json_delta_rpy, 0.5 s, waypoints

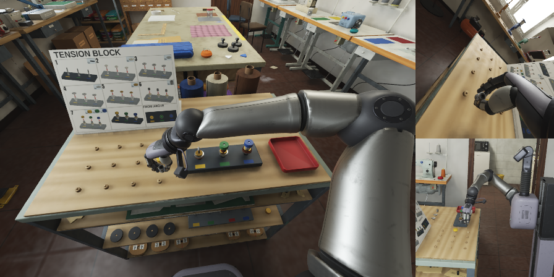R 401 91 71, 1 2 -100, 31 95 2, 11, tips 12 28 104, 20 50 105, 5 52 105, -8 36 47. Base. Head -7 47. Camera 130 -10 472, 68 -8 -73, -12 -99 0

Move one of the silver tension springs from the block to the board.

{"arm": {"position": {"x": -8.7, "y": 17.6, "z": -30.1}, "rotation": {"roll": -0.1, "pitch": 0.1, "yaw": 2.6}, "grip": 0.00, "thumb": {"thumb_x": -0.2, "thumb_y": 6.0, "thumb_z": -1.0}, "index": {"index_x": -1.0, "index_y": -4.2, "index_z": -1.0}, "middle": {"middle_x": 0.6, "middle_y": -3.7, "middle_z": -1.3}, "ring": {"ring_x": 0.0, "ring_y": -0.4, "ring_z": 0.4}}, "base": {"forward": 0.1, "left": 0.0, "turn_left": 0.0}}
